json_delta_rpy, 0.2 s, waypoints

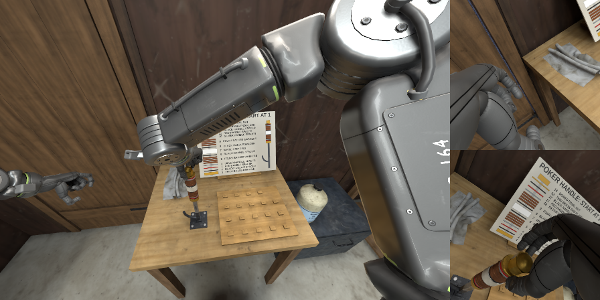R 462 29 299, 0 0 -100, 95 -31 0, 35, tips 12 16 105, 20 63 106, 5 63 105, -8 33 51, -18 34 46. L 523 370 201, -9 -33 -94, -97 26 0, 26, tips 13 -13 91, 13 -66 91, 6 -37 63, -8 -33 55, -18 -33 50. Base. Camera 137 -14 622, 77 -16 -62, -21 -98 0

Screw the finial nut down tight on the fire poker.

{"right": {"position": {"x": -1.2, "y": -0.7, "z": -0.5}, "rotation": {"roll": -0.2, "pitch": -0.4, "yaw": 33.0}, "thumb": {"thumb_x": 0.2, "thumb_y": -0.8, "thumb_z": -0.6}, "index": {"index_x": 0.0, "index_y": -1.0, "index_z": 0.0}, "middle": {"middle_x": 0.2, "middle_y": -0.2, "middle_z": 0.2}, "ring": {"ring_x": 0.0, "ring_y": 1.0, "ring_z": 3.0}, "little": {"little_x": 0.0, "little_y": 0.0, "little_z": 3.0}}, "left": {"position": {"x": 0.1, "y": -0.6, "z": 0.2}, "rotation": {"roll": 0.1, "pitch": 0.0, "yaw": 0.0}, "thumb": {"thumb_x": -0.1, "thumb_y": -0.7, "thumb_z": -0.1}, "index": {"index_x": -0.1, "index_y": 0.2, "index_z": 0.1}, "middle": {"middle_x": 0.0, "middle_y": 0.0, "middle_z": 0.1}, "ring": {"ring_x": -0.4, "ring_y": -0.3, "ring_z": 0.2}, "little": {"little_x": 0.2, "little_y": 0.0, "little_z": 0.0}}, "base": {"forward": 0.0, "left": 0.2, "turn_left": 0.0}}
